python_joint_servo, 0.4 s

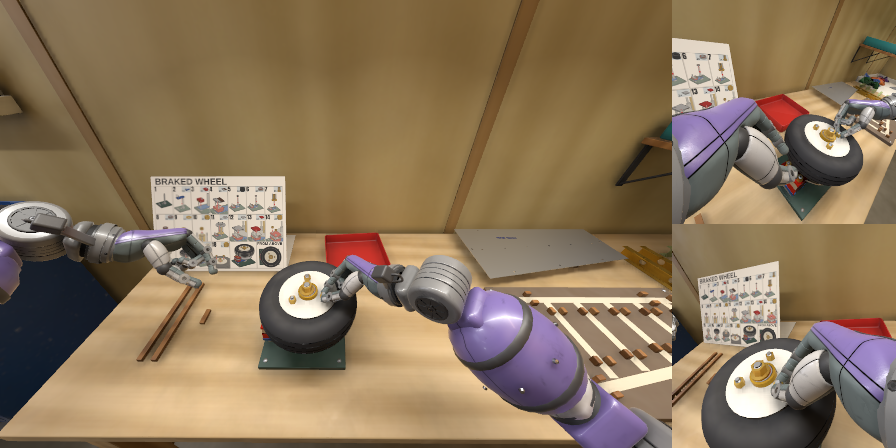R joints 53 34 -40 124 43 -62 69, 457 19 989, -7 72 -69, 100 9 0, 0, tips 18 37 123, 17 52 124, 7 44 64, -10 41 57. L joints 64 74 -40 97 128 -62 -4, 454 247 1046, -32 -67 -67, -90 43 0, 9, tips 15 -30 125, 15 -64 125, 6 -44 74, -10 -40 66. Torso joints 454. Base. Head 0 34. Camera 164 0 1358, 83 0 -56, 0 -100 0
right.servo_j([0.919, 0.599, -0.692, 2.171, 0.744, -1.075, 1.204])
right.gripper.move(0.000)
right.move_thumb(0.018, 0.037, 0.123)
right.move_index(0.017, 0.052, 0.124)
right.move_middle(0.007, 0.044, 0.064)
right.move_ring(-0.010, 0.041, 0.057)
left.servo_j([1.110, 1.289, -0.690, 1.686, 2.242, -1.078, -0.062])
left.gripper.move(0.009)
left.move_thumb(0.015, -0.030, 0.125)
left.move_index(0.015, -0.064, 0.125)
left.move_middle(0.006, -0.044, 0.074)
left.move_ring(-0.010, -0.040, 0.066)
torso.move(0.454)
base.move(0.000, 0.000, 0.000)
head.move(0.001, 0.600)

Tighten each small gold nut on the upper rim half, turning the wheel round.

right.servo_j([0.857, 0.547, -0.685, 2.241, 0.528, -1.164, 1.363])
right.move_thumb(0.019, 0.064, 0.111)
right.move_index(0.022, 0.028, 0.110)
right.move_middle(0.007, 0.045, 0.063)
right.move_ring(-0.010, 0.043, 0.056)
left.servo_j([1.111, 1.288, -0.690, 1.684, 2.241, -1.079, -0.062])
left.move_thumb(0.014, -0.029, 0.124)
